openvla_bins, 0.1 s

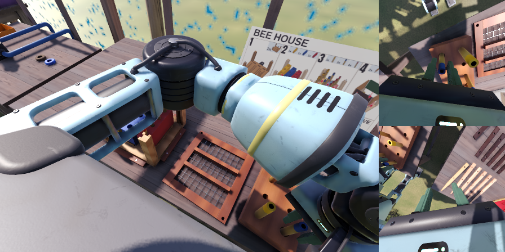R 475 90 156, 0 62 78, 96 -21 17, 48. L 212 200 328, -1 62 78, -43 -71 56, 26. Base. Head 29 52. Camera 480, 0 -62 -78

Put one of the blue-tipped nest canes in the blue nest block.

128 128 128 128 128 128 112 128 128 128 128 128 128 21 128 128 128 128 128
